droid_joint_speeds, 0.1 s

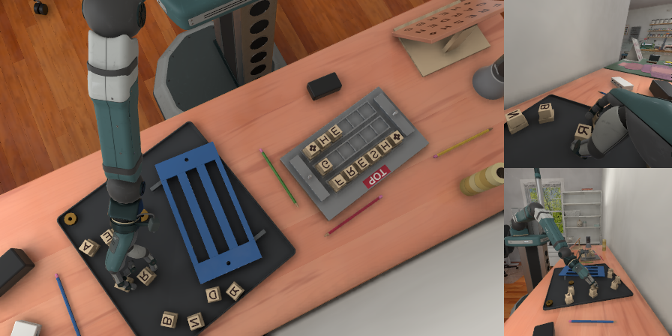R joints -56 70 72 -15 52, 460 649 797, -16 61 -78, 96 29 4, 30, tips 15 16 124, 15 77 125, 7 44 74. Torso joints 637. Base. Camera 228 768 1849, -10 -22 -97, -90 44 0

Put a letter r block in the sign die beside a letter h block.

[-0.04, -0.06, -0.39, 0.89, -0.94, 0.69, 0.000, 0.000, 0.000, 0.000, 0.000, 0.000, 0.000, 0.000, 0.000, -0.001, 0.000, 0.000, 0.00]
